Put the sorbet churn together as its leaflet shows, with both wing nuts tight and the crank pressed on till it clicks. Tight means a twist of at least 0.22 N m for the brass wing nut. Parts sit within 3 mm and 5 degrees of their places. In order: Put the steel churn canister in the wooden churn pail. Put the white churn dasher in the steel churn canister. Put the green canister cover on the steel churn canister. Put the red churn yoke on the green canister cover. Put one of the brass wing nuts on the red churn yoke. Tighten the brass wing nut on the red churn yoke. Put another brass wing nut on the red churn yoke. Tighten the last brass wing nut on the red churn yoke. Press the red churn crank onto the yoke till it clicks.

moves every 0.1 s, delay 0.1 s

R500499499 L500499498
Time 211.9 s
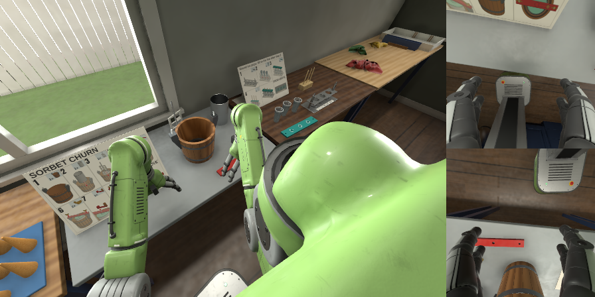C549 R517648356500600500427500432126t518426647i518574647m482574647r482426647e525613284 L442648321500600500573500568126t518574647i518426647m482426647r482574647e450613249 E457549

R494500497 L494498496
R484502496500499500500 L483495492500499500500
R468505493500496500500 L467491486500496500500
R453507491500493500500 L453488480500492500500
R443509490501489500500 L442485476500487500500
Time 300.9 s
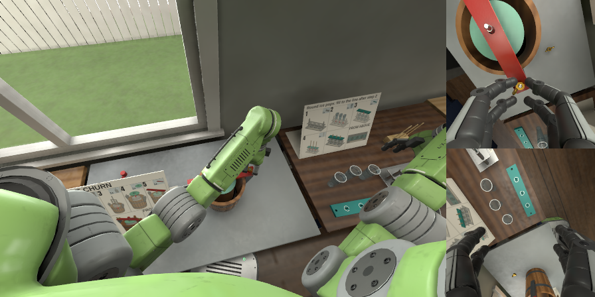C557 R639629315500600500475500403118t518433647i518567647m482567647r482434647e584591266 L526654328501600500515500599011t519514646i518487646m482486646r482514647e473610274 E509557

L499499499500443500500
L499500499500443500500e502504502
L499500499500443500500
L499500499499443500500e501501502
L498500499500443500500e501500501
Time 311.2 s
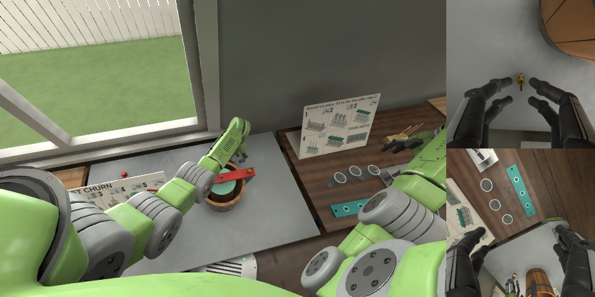C557 R639630314500600500475500403118t518433647i518567647m482567647r482434647e583592266 L515704364500600500403500474027t519521646i518478647m482479646r482521646e478622298 E509557

hold
hold
hold
L499500499
L499501499
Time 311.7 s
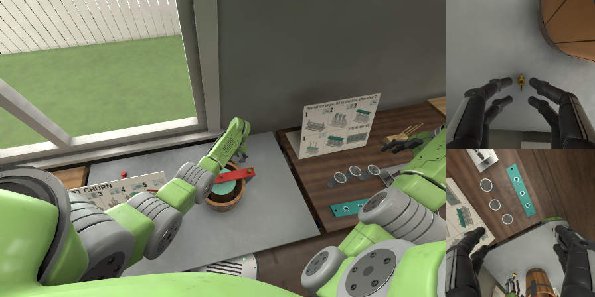C558 R639630314500600500475500403118t518433647i518567647m482567647r482434647e583592266 L515704364500600500403500474027t519521646i518478647m482479646r482521646e478623298 E509557

L499501499
hold
hold
L498509499t499497500i500504500m500504500r500497500
L497519499500499500500t499496500i500505500m500505500r500496500
L497522498t500496500i500505500r500496500
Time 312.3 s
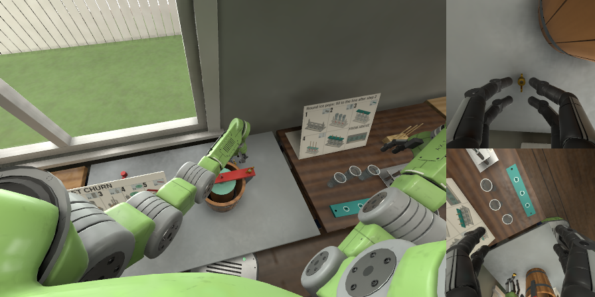C557 R639630314500600500475500403118t518433647i518567647m482567647r482434647e583592266 L515706364500600500403500474025t519520646i518479647m482479646r482521646e478622299 E509557

L499517499t500496500i500505500m500505500r500496500
L499510499t500496500i500505500m500505500r500496500
Lt500496500i500505500m500505500r500496500
Lt500496500i500505500m500505500r500495500
Lt500496500i500505500m500505500r500495500
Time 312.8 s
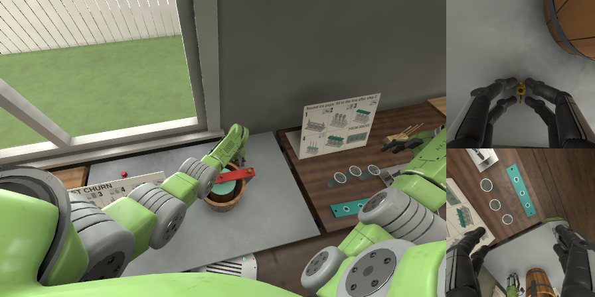C558 R639630314500600500475500403118t518433647i518567647m482567647r482434647e583592266 L515714364500600500404500473011t518513646i518487647m482487647r482515646e480622301 E509557

Lt500496500i500505500m500505500r500495500
Lt500496500i500505500m500505500r500495500
Lt500496500i500502500m500505500r500495500
Lt500497498i500506497m500506497r500495497
Lt500491495i500516492m500514492r500486493
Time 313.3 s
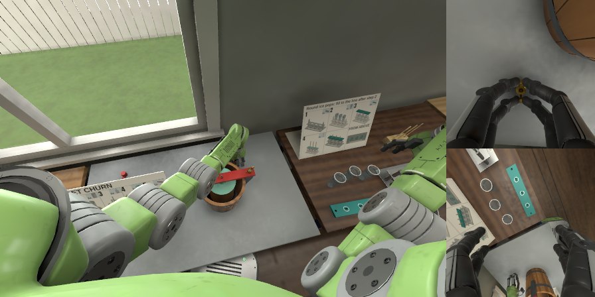C557 R639630314500600500475500403118t518433647i518567647m482567647r482434647e583592266 L515714364500600500404500473001t518509647i518492648m482492647r482509647e480622301 E509557

Lt500486492i500524486m500522486r500478487
Lt500484492i500524486m500523487r500477487
Lt500485492i500523487
L499497499m500522488
L499487500
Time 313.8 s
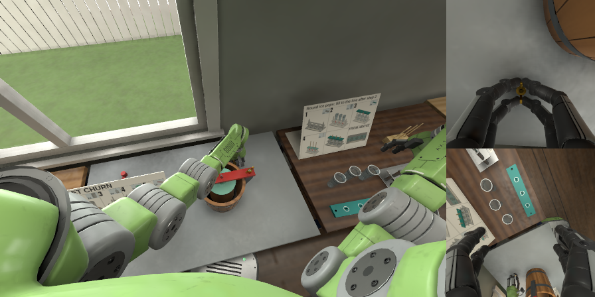C558 R639630314500600500475500403118t518433647i518567647m482567647r482434647e583592266 L515714364500600500404500473000t518508646i518494646m482494646r482508646e480622301 E509557

L498475501500499500500
L492459501500495500500
L485446501500489500500
L477438496499483500500
L470437490499479500500
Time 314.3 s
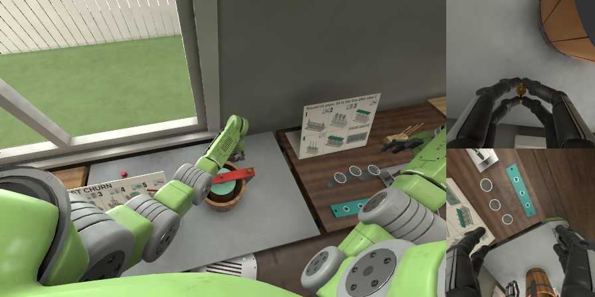C558 R639630314500600500475500403118t518433647i518567647m482567647r482434647e583592266 L512698365500600501406501466000t518508645i518494646m482494646r482508646e475623296 E509557

L466440481499476501500
L464445472498473501500
L463454461498472501500
L462462452498472501500
L462469446498473501500e477488453
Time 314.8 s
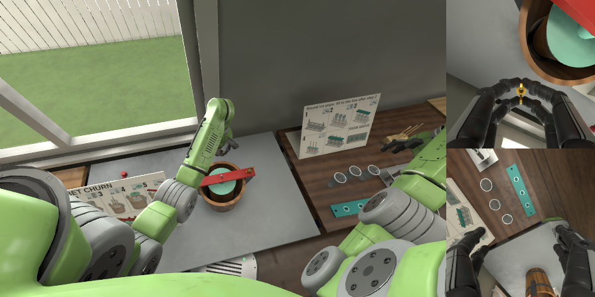C558 R639630314500600500475500403118t518433647i518567647m482567647r482434647e584592266 L496668353501600501429501429000t518508645i518494646m482494646r482508646e465623283 E509557

L462471444498474501500e477482450
L461473444498476501500e478482449
L463477446498479501500e481484450
L469486454498485501500
L475496464498491501500
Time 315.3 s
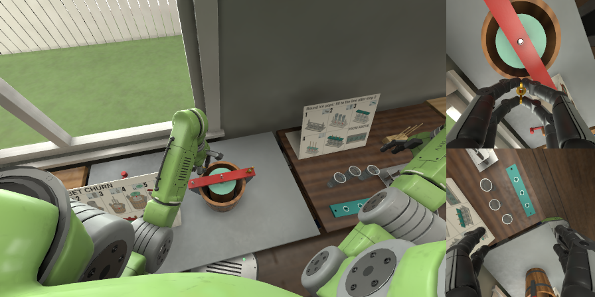C557 R639631315500600500475500403118t518433647i518567647m482567647r482434647e584592267 L476653326501600501467502406000t518508645i518494646m482494646r482508646e453618256 E509557

L485504479
L493509491
L497508497
L498505498499500501500
L499503498
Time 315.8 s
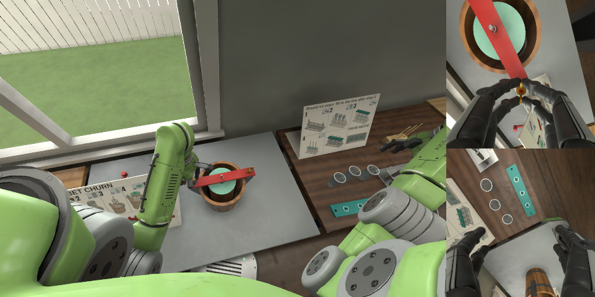C557 R639631315500600500475500403118t518433647i518567647m482567647r482434647e584592267 L469654316500600500474500403000t518508645i518494646m482494646r482508646e450618246 E509557

hold
hold
hold
hold
L499500500
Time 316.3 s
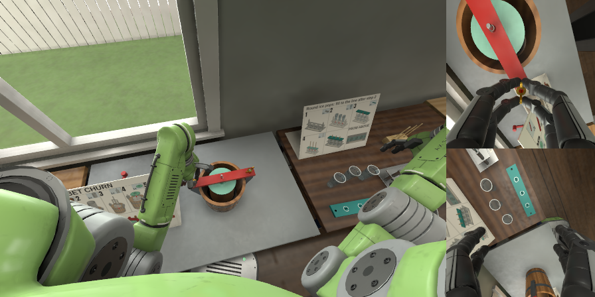C557 R639631315500600500475500403118t518433647i518567647m482567647r482434647e584592267 L470655316500600500474499403000t518508645i518494646m482494646r482508646e450618246 E509557

hold
L499501499
L500502499501500501500
L500503499
L500504499
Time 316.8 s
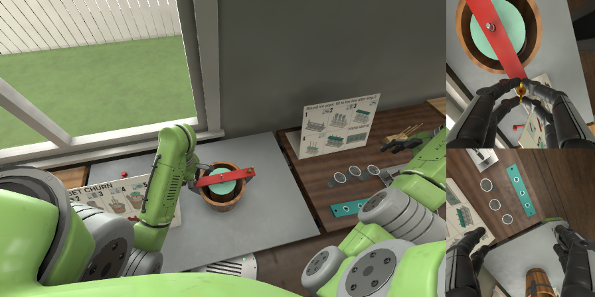C557 R639631315500600500475500403118t518433647i518567647m482567647r482434647e584592267 L470656316499600500474500403000t518508645i518494646m482494646r482508646e450619246 E509557

L499505499
L499504499
L499504499
L499504499
L498505499
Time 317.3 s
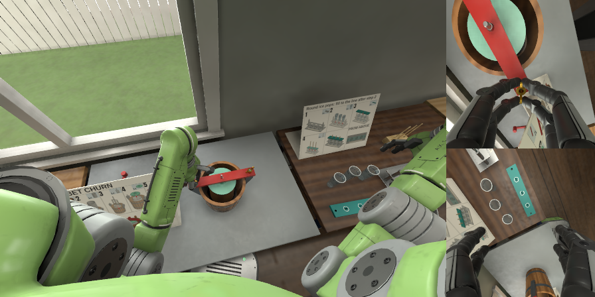C557 R639631315500600500475500403118t518433647i518567647m482567647r482434647e584592267 L470658316499600500474500403000t518508645i518494646m482494646r482508646e450621246 E509557

L498505499500504499500
L499502499500523500500
L499501499500544500500
L499501499499555500500
L498501499499557500500
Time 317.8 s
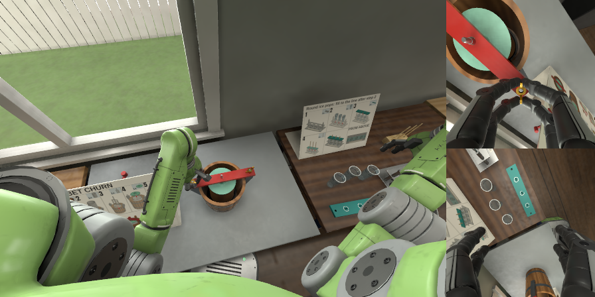C557 R639631315500600500475500403118t518433647i518567647m482567647r482434647e584592267 L470659316499600501437500422000t518508645i518494646m482494646r482508646e450620245 E509557

L498501499499558501500e499494498
L498501499500557501500
L498501499500557500500e500499500
L498501500499557500500e500501501
L498501500499558500500e500502501
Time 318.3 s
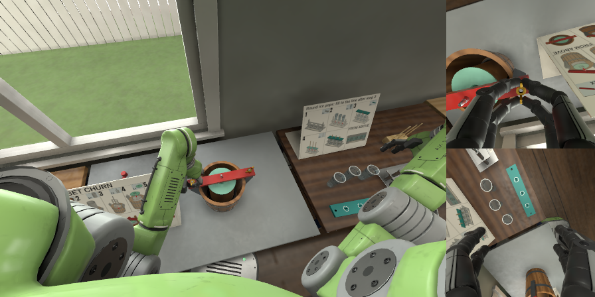C557 R639630315500600500475500403118t518433647i518567647m482567647r482434647e584592267 L470659316499600500401499516000t518508645i518494646m482494646r482508646e449617244 E509557

L498500500500558500500e500501501
L498500500500557500500e500501500
L498501500500557501500e500499500
L499500500500557501500e500500501
L499500500500558500500e500501501
